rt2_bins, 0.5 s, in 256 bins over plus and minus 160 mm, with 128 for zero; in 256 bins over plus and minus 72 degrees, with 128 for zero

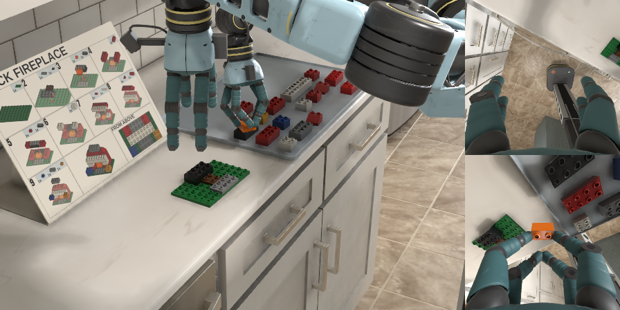R 410 -252 1007, -15 26 -95, -88 -48 1, 26, tips 18 -21 131, 19 22 131, -19 5 131, -19 -5 131. L 452 290 1274, 0 0 -100, 0 -100 0, 112, tips 19 66 131, 19 -66 131, -19 -66 131, -19 66 131. Base. Camera 315 1206 1726, 8 -87 -48, -100 -8 -1

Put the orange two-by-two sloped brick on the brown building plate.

0 162 204 116 127 127 172 230 128 128 128 128 128 128 128 128 128 128 128 128 128 129 128 128 128 128 0 128 128 128 128 128 128 128 128 128 128 128 128 128 128 128
